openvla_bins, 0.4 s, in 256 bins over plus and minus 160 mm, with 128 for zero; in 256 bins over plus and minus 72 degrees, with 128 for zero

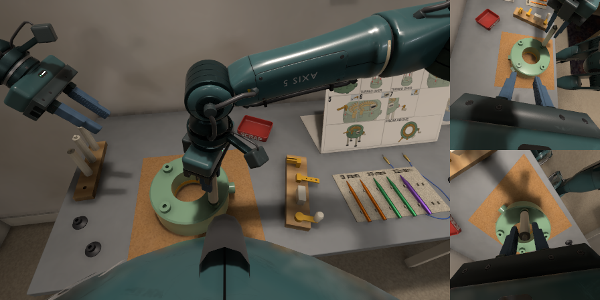R -28 58 442, -4 64 76, -36 70 -61, 29. L -251 -61 433, 64 52 57, -1 74 -67, 35. Base. Head 0 49. Camera 550, 0 -66 -75

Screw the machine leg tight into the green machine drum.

128 128 128 128 128 128 26 128 128 128 128 128 128 82 128 128 128 128 128
